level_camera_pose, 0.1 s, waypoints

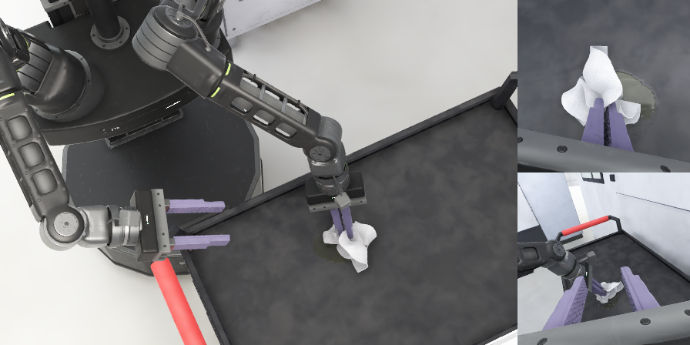R -135 1374 499, 92 37 15, 16 0 -99, 49. L 96 1668 584, 19 91 -36, -98 17 -8, 4. Camera 2539, -4 92 39, 100 5 0
R466844375592537515516500401049 L524917396519591464402517492004

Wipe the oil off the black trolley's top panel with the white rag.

R466844375591538515516500401049 L524918396519591465402518492005
